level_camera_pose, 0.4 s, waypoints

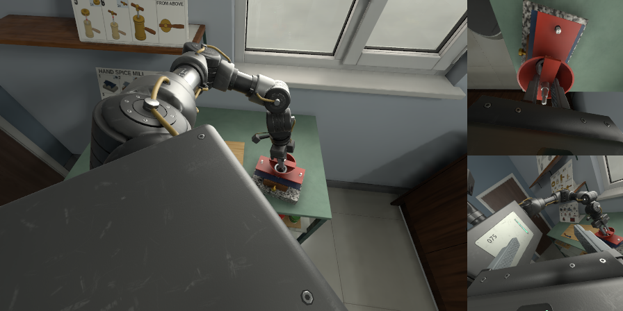R 321 221 -3, -79 7 61, 59 36 72, 110. L 189 660 451, 23 97 -9, 38 -1 93, 24. Head 60 54. Camera 823, 0 81 59, 100 0 0
R580555249421507561559536572110 L547665363523597491538499593024 E500500

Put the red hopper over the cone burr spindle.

L547665363523597492538499593038
